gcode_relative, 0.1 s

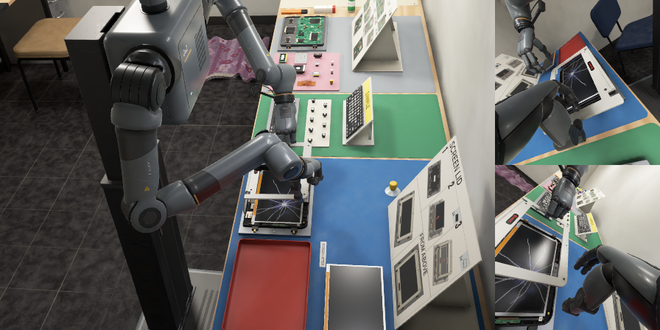R 398 -21 912, 12 5 -99, 33 94 9, 63, tips 17 6 124, 27 85 125, 6 85 125, -13 40 66. L 296 225 865, 0 0 -100, -24 97 0, 6, tips 17 -30 107, 25 -60 109, 6 -44 68, -13 -41 60. Base. Camera 545 -1216 1999, -19 75 -63, 98 18 -8

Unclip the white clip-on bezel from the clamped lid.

T1 G91 G1 X18.7 Y11.5 Z-2.7 A0.6 B-1.5 C-2.5 S56.2
T1 M100 (thumb) 0.0 3.0 -0.1
T1 M100 (middle) 0.0 -1.9 0.0
T2 G91 G1 X-1.1 Y16.0 Z-0.4 A0.0 B0.0 C0.0 S0.0
